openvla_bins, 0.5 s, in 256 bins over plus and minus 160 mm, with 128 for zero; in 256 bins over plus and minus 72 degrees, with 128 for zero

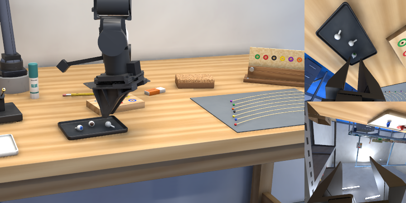R -492 -13 985, 53 44 -73, 76 14 64, 75. L -103 22 1161, 13 96 26, 40 -29 87, 26. Camera 421, 2 -95 -31

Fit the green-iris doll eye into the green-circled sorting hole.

128 128 128 128 128 128 255 124 128 127 113 136 98 86
